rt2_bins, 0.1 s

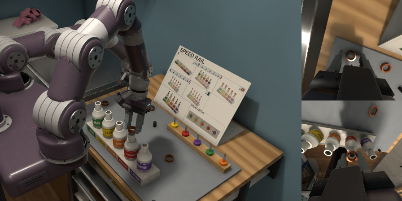R 369 -75 1032, -19 -8 -98, 35 -94 0, 35. L 644 289 893, 24 5 -97, 18 -98 -1, 53. Base. Camera -188 -831 1806, 53 63 -57, 78 -62 4

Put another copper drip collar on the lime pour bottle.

0 127 128 127 128 128 128 255 128 128 125 127 127 126 111 128 128 128
